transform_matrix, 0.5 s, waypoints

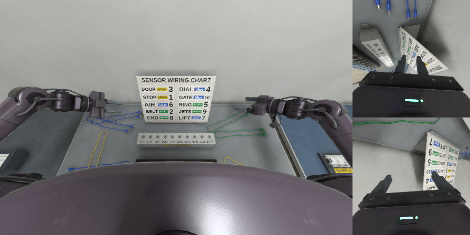R 493 -346 207, 58 55 -61, -60 79 14, 110. L 459 288 219, 34 -65 -68, 91 5 41, 28. Base. Head 0 60. Camera 122 0 708, 49 0 -87, 0 -100 0
right matrix: -0.556 -0.596 0.579 0.493 -0.278 0.791 0.546 -0.346 -0.783 0.142 -0.606 0.207; gripper: 0.110
left matrix: 0.229 0.910 0.345 0.459 0.759 0.055 -0.648 0.288 -0.609 0.410 -0.679 0.219; gripper: 0.028
base: 0.000 0.000 0.000
head: 0.001 1.050

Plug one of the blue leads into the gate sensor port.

right matrix: -0.556 -0.596 0.580 0.492 -0.278 0.790 0.546 -0.347 -0.783 0.142 -0.605 0.207
left matrix: -0.083 0.994 0.077 0.529 0.706 0.113 -0.699 0.266 -0.704 -0.003 -0.710 0.065
head: -0.001 1.050
